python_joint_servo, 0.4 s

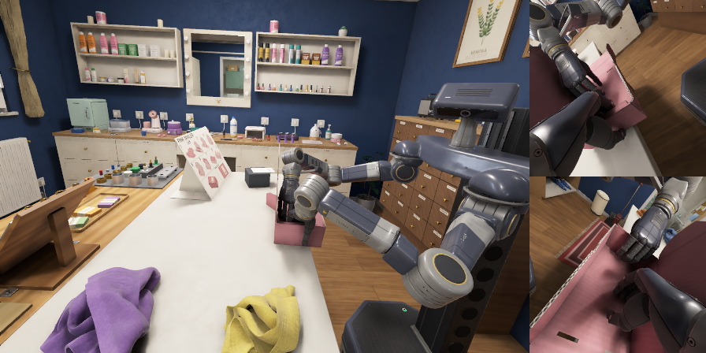R joints 20 76 -57 66 89 -87 -43, 554 -32 818, 0 0 -100, 10 100 0, 32, tips 16 24 124, 21 71 126, 4 72 125, -12 73 122, -27 75 109. L joints 34 80 -64 70 103 -90 -55, 530 118 822, 0 0 -100, 2 100 0, 13, tips 14 -35 124, 21 -63 124, 4 -64 125, -12 -64 121, -27 -64 109. Torso joints 359. Base. Camera 667 796 1251, 0 -95 -32, -100 -1 5
right.servo_j([0.344, 1.333, -0.988, 1.149, 1.545, -1.511, -0.758])
right.gripper.move(0.032)
right.move_thumb(0.016, 0.024, 0.124)
right.move_index(0.021, 0.071, 0.126)
right.move_middle(0.004, 0.072, 0.125)
right.move_ring(-0.012, 0.073, 0.122)
right.move_little(-0.027, 0.075, 0.109)
left.servo_j([0.587, 1.402, -1.122, 1.217, 1.792, -1.569, -0.959])
left.gripper.move(0.013)
left.move_thumb(0.014, -0.035, 0.124)
left.move_index(0.021, -0.063, 0.124)
left.move_middle(0.004, -0.064, 0.125)
left.move_ring(-0.012, -0.064, 0.121)
left.move_little(-0.027, -0.064, 0.109)
torso.move(0.359)
base.move(0.000, 0.000, 0.000)

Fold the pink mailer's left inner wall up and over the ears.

right.servo_j([0.349, 1.315, -1.000, 1.148, 1.533, -1.505, -0.769])
right.gripper.move(0.051)
right.move_thumb(0.014, 0.010, 0.125)
right.move_index(0.021, 0.076, 0.127)
right.move_middle(0.004, 0.074, 0.126)
right.move_little(-0.028, 0.075, 0.109)
left.servo_j([0.578, 1.413, -1.115, 1.210, 1.797, -1.574, -0.951])
left.gripper.move(0.039)
left.move_thumb(0.015, -0.018, 0.124)
left.move_index(0.021, -0.072, 0.126)
left.move_middle(0.004, -0.073, 0.125)
left.move_ring(-0.012, -0.073, 0.121)
left.move_little(-0.027, -0.075, 0.109)
